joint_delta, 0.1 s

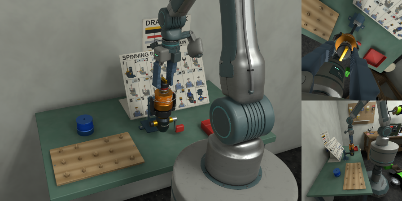R joints -21 14 122 0 43 167, 431 151 271, 1 0 -100, 56 -83 0, 46. Torso joints 253. Base. Camera -631 266 836, 85 -4 -52, -3 -100 2

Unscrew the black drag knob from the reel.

R499501499500501491481 B500500500
